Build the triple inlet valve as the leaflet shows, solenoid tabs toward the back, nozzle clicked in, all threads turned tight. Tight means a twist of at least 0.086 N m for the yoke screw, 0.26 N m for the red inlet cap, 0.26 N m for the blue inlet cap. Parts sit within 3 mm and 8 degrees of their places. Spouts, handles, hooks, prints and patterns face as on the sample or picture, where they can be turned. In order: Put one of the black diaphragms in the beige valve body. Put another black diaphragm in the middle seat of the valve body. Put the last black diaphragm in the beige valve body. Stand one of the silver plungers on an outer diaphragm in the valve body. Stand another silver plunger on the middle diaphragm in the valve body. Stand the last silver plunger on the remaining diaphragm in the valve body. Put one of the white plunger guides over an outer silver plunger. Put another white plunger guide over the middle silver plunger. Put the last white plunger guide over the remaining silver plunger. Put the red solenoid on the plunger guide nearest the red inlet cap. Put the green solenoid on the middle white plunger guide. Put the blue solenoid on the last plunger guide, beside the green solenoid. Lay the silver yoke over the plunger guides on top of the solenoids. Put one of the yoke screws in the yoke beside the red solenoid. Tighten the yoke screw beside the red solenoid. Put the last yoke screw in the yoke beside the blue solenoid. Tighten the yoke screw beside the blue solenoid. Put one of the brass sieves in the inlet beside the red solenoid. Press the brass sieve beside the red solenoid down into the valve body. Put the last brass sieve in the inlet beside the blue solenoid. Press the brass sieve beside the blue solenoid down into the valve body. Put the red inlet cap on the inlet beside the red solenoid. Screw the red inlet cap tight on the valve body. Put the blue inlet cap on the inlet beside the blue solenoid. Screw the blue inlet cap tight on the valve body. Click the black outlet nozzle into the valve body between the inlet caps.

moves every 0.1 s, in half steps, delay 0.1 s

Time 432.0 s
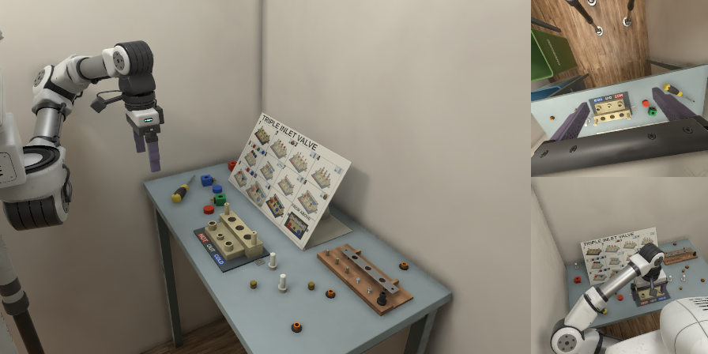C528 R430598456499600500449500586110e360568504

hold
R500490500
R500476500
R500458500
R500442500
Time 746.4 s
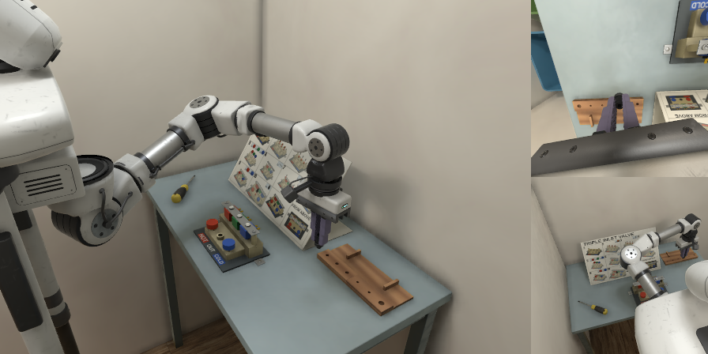C528 R527630424500600500434500575012e462580482

R398498557
R398502557500500502500
R400504557
R400508557
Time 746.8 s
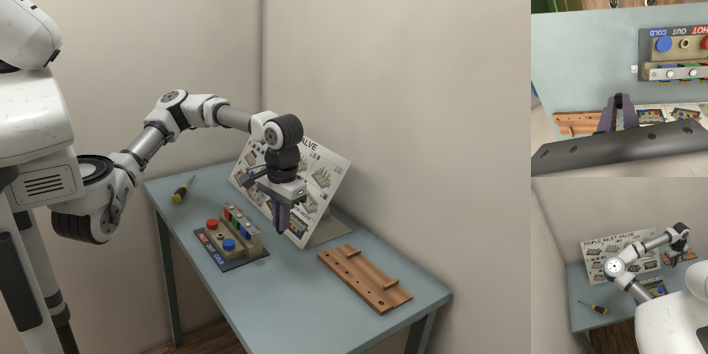C528 R506630436500600501435500576012e442580494

R400510555
R400516555
R402522555
R413532551
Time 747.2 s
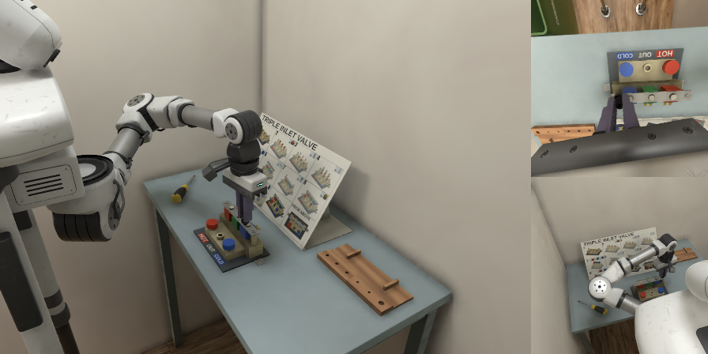C528 R485633448500600500435500576012e418585502

R427540542
R450546527
R471546515e457524500
R486536508
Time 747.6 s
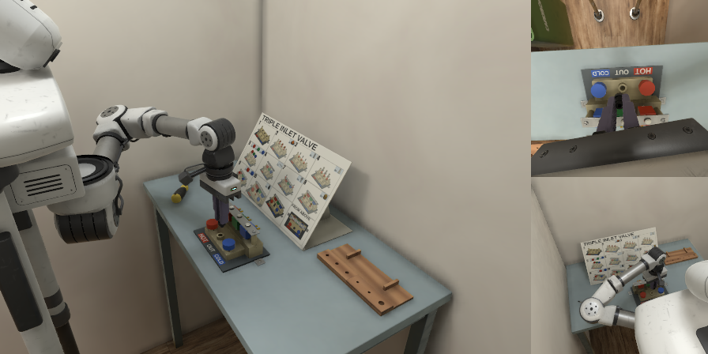C528 R471641455499600500435500576012e397594503

R495524503
R500512500
hold
hold
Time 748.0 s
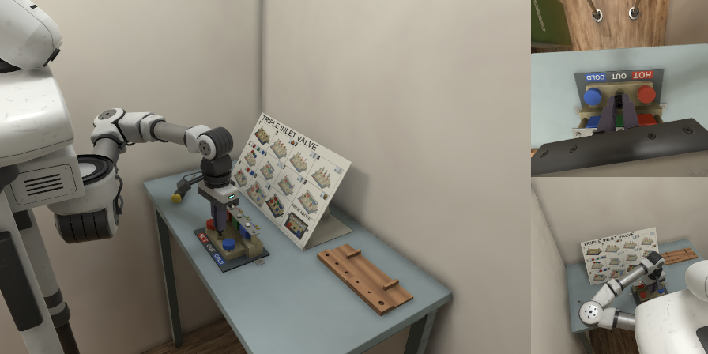C528 R470646456499600500435499576012e395596503

hold
R500504500
R500508502
R500512502
R502512500
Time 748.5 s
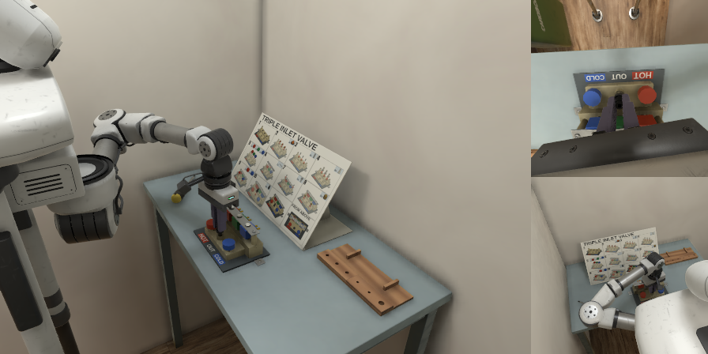C528 R470647456499600500435499576012e395597504

R502512500
R500512500
R500516500
R500520500
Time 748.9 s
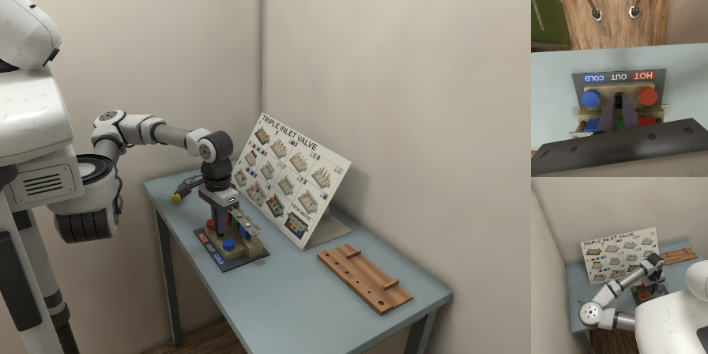C528 R470648456500600500435500576012e395598504

R500522500
R500526500
hold
hold
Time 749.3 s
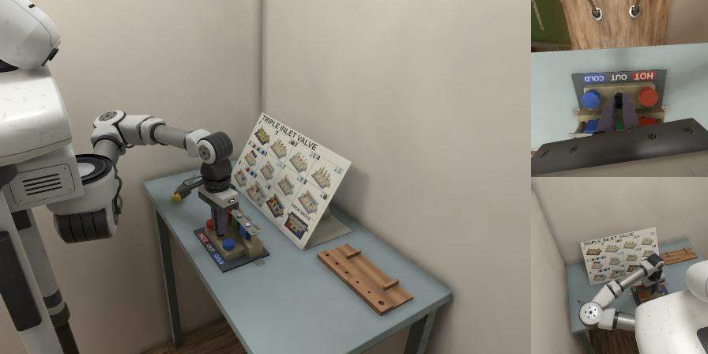C528 R470649456500600500435500576012e395598504

hold
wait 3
R500524500
R500528500
R500530500
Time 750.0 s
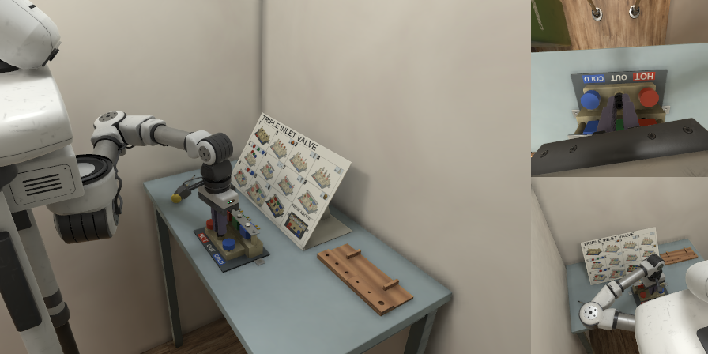C528 R470649456500600500435499576012e395598504

R500532500
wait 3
R500520500
R500508500
R500502500
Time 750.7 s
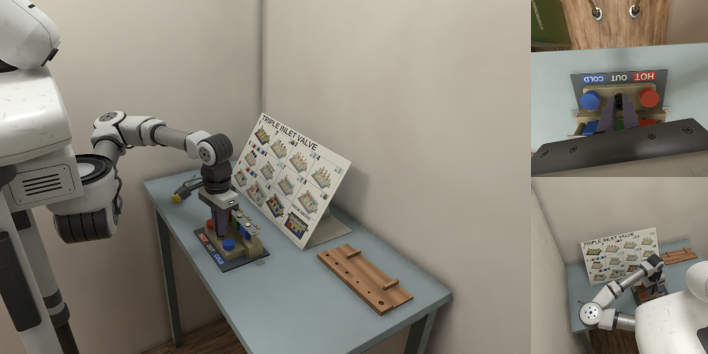C528 R470650456500600500435499576012e395598504

R500498500
R500496500
hold
hold
R500500500
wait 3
R500500500500500500510
hold
hold
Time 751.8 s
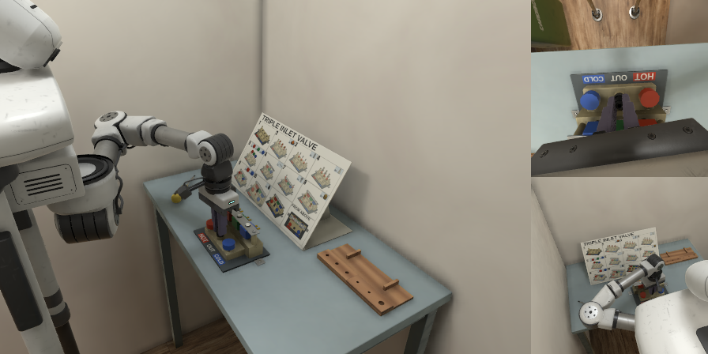C528 R470650456499600500435499576012e395598504

hold
hold
hold
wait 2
R500490500500500500523
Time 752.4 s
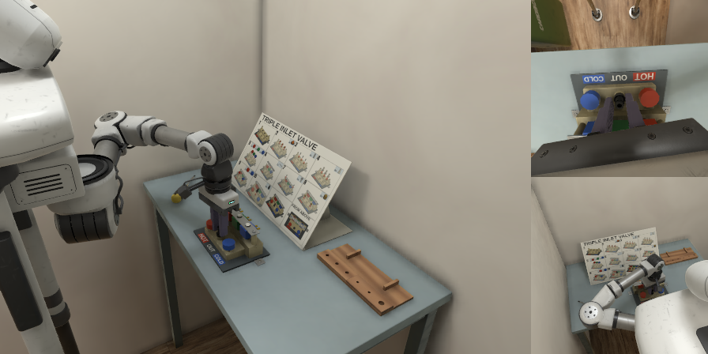C528 R470649456499600500435499576022e395598504

R500476500
R500458500
R500442500
R500424500
